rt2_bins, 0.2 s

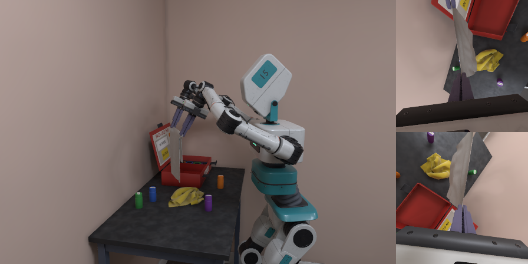R 572 -236 383, 39 17 -90, 88 22 42, 3. L 517 -17 384, 45 -10 -89, -88 -22 -42, 3. Base. Camera 519 1429 669, -5 -98 -19, -100 6 0

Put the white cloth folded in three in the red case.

0 128 128 128 128 128 128 246 128 128 128 128 128 128 245 129 128 103
